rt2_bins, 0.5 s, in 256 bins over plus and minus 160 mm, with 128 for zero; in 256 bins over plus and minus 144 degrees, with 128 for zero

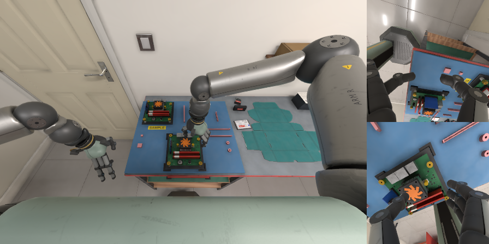R 427 -57 134, -5 0 -100, -39 -92 2, 80, tips 0 -50 145, 23 48 146, 0 48 146, -23 48 146. L 336 329 134, 4 -17 -98, 99 17 0, 46, tips 0 33 129, 23 -103 129, 0 -31 131, -23 -102 129. Base. Head 0 54. Camera 128 3 692, 58 0 -81, 0 -100 0

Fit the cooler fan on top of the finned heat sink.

0 130 52 127 131 132 86 93 128 128 128 128 128 128 128 128 128 128 128 128 128 128 128 128 128 128 162 128 128 128 128 128 128 128 128 128 128 128 128 128 128 128 128 128
